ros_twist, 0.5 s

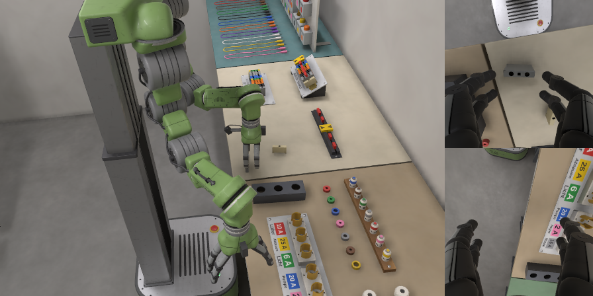R 220 -562 142, 0 0 -100, 98 22 0, 126, tips 18 -74 147, 18 74 147, -18 74 147, -18 -74 147. L 318 -69 54, 0 0 -100, 17 98 0, 73, tips 18 44 147, 18 -45 146, -18 -45 147, -18 45 147. Base. Camera 190 -1174 1057, 2 76 -65, 99 -8 -7

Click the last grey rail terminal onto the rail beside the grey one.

right_twist: {linear: {x: 0.000, y: 0.000, z: 0.000}, angular: {x: 0.00, y: 0.00, z: 0.00}}
right_gripper: {position: 0.126}
right_thumb: {thumb_x: 0.000, thumb_y: 0.000, thumb_z: 0.000}
right_index: {index_x: 0.000, index_y: 0.000, index_z: 0.000}
right_middle: {middle_x: 0.000, middle_y: 0.000, middle_z: 0.000}
right_ring: {ring_x: 0.000, ring_y: 0.000, ring_z: 0.000}
left_twist: {linear: {x: 0.000, y: 0.001, z: -0.026}, angular: {x: 0.00, y: 0.00, z: 0.00}}
left_gripper: {position: 0.033}
left_thumb: {thumb_x: 0.000, thumb_y: -0.027, thumb_z: 0.000}
left_index: {index_x: 0.000, index_y: 0.031, index_z: 0.000}
left_middle: {middle_x: 0.000, middle_y: 0.036, middle_z: 0.000}
left_ring: {ring_x: 0.000, ring_y: -0.036, ring_z: 0.000}
cmd_vel: {linear: {x: 0.000, y: 0.000}, angular: {z: 0.000}}
